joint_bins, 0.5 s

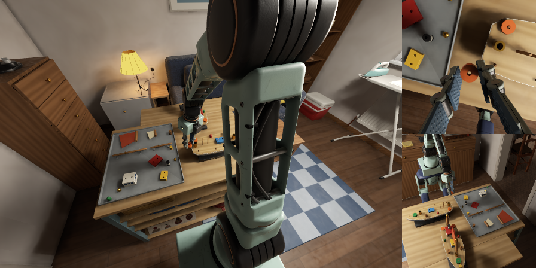R joints -3 14 0 121 7 37 -32, 461 45 1008, 14 8 -99, 50 -87 0, 27. Torso joints 394. Base. Head -16 45. Camera -2 113 1533, 68 -19 -71, -27 -96 0

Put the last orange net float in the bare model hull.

152 153 129 129 140 104 93 0 128 128 128 128 128 128
